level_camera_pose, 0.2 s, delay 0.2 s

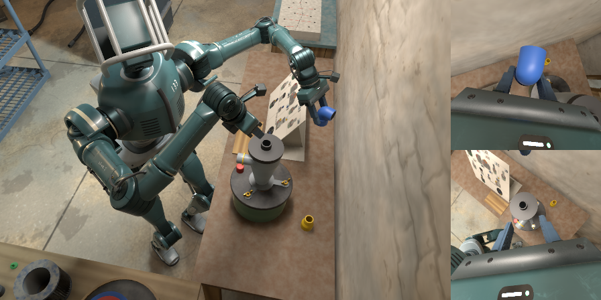R 66 686 620, 41 85 34, 63 0 -78, 54. L 315 807 779, 39 84 -37, -67 -1 -74, 45. Base. Camera 1198, -1 78 62, 100 1 0
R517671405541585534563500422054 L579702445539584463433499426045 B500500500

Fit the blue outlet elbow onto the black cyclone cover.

L571692446527584454414500449035
